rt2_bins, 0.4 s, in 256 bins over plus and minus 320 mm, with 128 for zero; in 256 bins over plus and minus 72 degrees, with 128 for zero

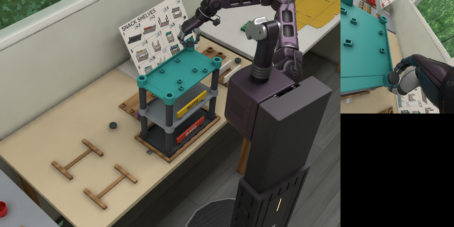R 463 -30 352, 0 -4 -100, 44 90 -4, 36, tips 12 15 104, 19 64 105, 5 63 105, -9 36 47, -19 35 43. Base. Camera -668 873 1405, 57 -41 -71, -58 -82 1

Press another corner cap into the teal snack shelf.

0 128 128 130 128 128 128 124 128 129 128 128 127 128 128 127 128 128 128 129 128 127 129 128 128 128
